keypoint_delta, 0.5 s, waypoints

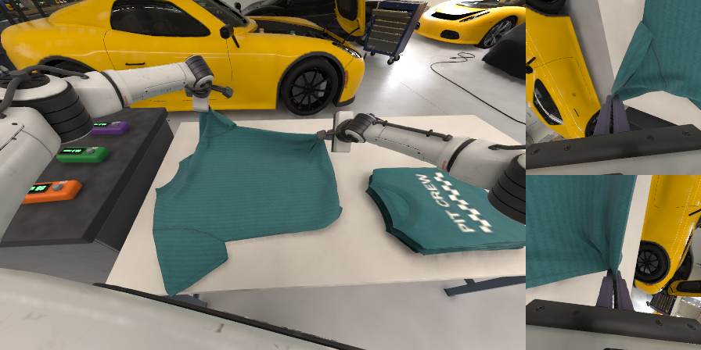R 264 436 594, 2 65 76, 2 -76 65, 4. L -242 346 673, -29 69 66, -2 69 -73, 3. Base. Head 11 49. Camera 508, 0 75 66, 100 0 0

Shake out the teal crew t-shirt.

R500516514500496503500503497 L500520511499497503499503497 B500500500
